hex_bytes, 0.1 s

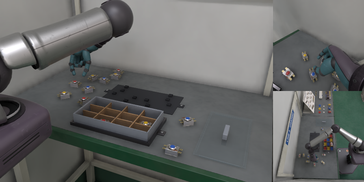R -235 418 1042, -11 94 -33, -95 0 30, 16, tips 15 25 124, 15 69 125, 7 43 74, -10 40 66, -21 39 60. Camera 501, 0 43 90, 100 0 0

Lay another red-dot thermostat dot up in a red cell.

77187380F8168047EBD21800800800800800800800800800800800800800800800
